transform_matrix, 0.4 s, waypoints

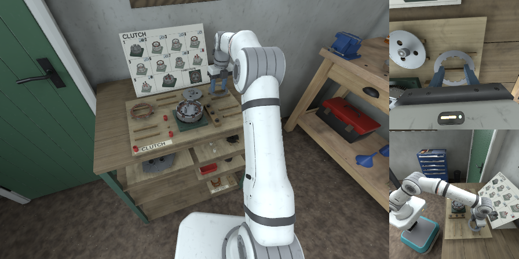R 726 108 62, -1 0 -100, 46 -89 -1, 48. Camera 2 157 569, 65 6 -76, 10 -100 0
matrix: 0.888 0.459 -0.006 0.726 0.459 -0.888 0.003 0.108 -0.004 -0.006 -1.000 0.062; gripper: 0.048

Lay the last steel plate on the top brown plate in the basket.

matrix: 0.895 0.445 -0.009 0.658 0.445 -0.895 0.003 0.156 -0.007 -0.006 -1.000 0.107; gripper: 0.050
